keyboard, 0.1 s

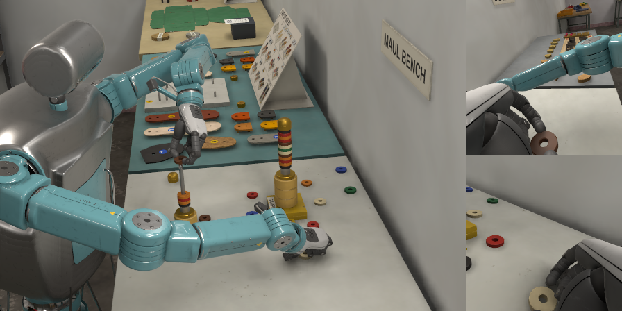R 120 902 1332, -13 87 48, 96 -2 28, 22, tips 17 21 106, 17 72 107, 6 44 74. L -158 674 1386, -39 87 -31, -61 2 79, 15, tips 17 -25 107, 18 -67 108, 7 -45 63. Base. Camera 902, -2 43 90, 100 5 0

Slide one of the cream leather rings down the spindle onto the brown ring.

R> x4 index 1 -2 0 L> f4 w1 x15
